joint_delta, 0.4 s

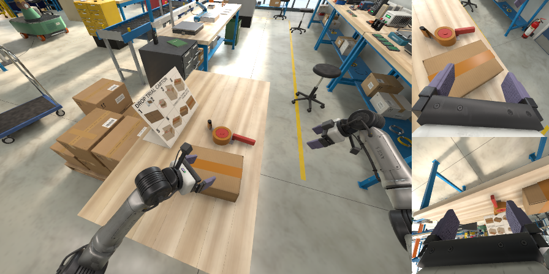R joints 36 59 -13 70 -100 85 130, 554 -582 191, 38 33 -86, -67 75 0, 94. L joints 38 17 -45 118 -133 67 1, 477 -54 238, 37 -78 -50, -90 -43 0, 94. Torso joints 360. Base. Head -12 50. Camera 235 -18 705, 63 -14 -77, -21 -98 0

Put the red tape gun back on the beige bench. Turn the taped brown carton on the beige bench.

R500501500499500501499500 L499498499501497500502500 B493488482 E500500
